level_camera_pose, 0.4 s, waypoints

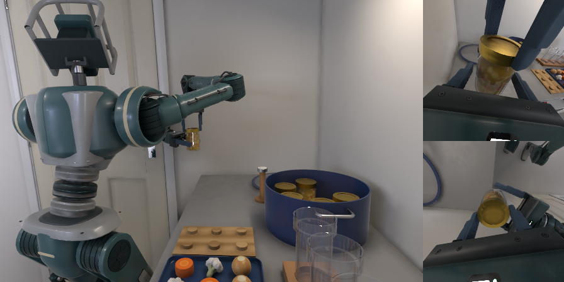R -94 128 1125, 0 100 0, -98 0 -22, 65. L -92 192 1123, 91 23 -35, -36 -1 -93, 86. Base. Camera 392, -1 17 99, 100 4 0
R476532531500600500402500478065 L477548531591523465464499407086 B500500500

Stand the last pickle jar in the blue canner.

R476532531500600500402500478056 L477548531591524465464499407072
